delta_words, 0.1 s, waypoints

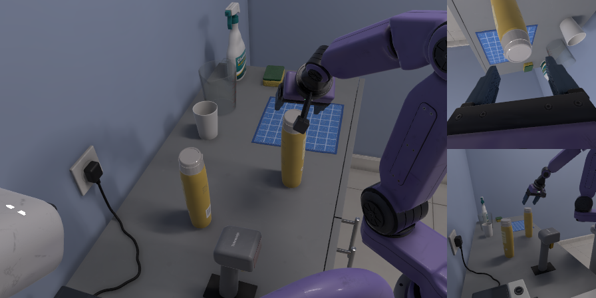R 124 523 734, -9 80 60, -99 -16 6, 76. Camera 780, -5 66 75, 100 8 0

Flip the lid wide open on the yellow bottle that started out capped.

R down 6 away 8 tipaway 0 close 6
